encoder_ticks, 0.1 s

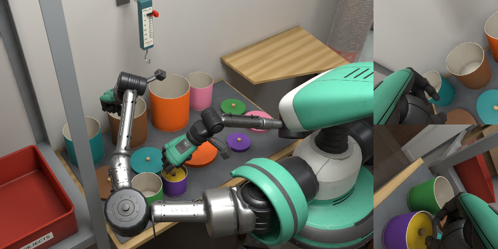R joints 55 3 -64 100 45 -74 -20, 396 189 116, 34 1 -94, -3 100 0, 10, tips 15 29 124, 15 65 125, 6 43 74, -10 40 66, -21 39 59. L joints 89 63 -64 103 70 -82 37, 541 276 283, 0 -1 -100, -100 0 0, 11, tips 15 -28 124, 15 -65 125, 6 -43 75, -10 -40 66, -21 -39 60. Torso joints 314. Base. Camera -295 696 1111, 57 -46 -68, -61 -79 3
2677,2087,1322,3184,2559,1204,1816,10,15,29,124,15,65,125,6,43,74,-10,40,66,-21,39,59,3057,2760,1319,3220,2845,1113,2475,11,15,-28,124,15,-65,125,6,-43,75,-10,-40,66,-21,-39,60,314,0,0,2048

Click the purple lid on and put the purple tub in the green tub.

2691,2088,1337,3193,2575,1185,1818,11,15,29,124,15,66,125,6,43,74,-10,40,66,-21,39,59,3057,2749,1318,3238,2837,1102,2500,11,15,-28,124,15,-66,126,6,-44,75,-10,-40,66,-22,-39,60,314,0,0,2048
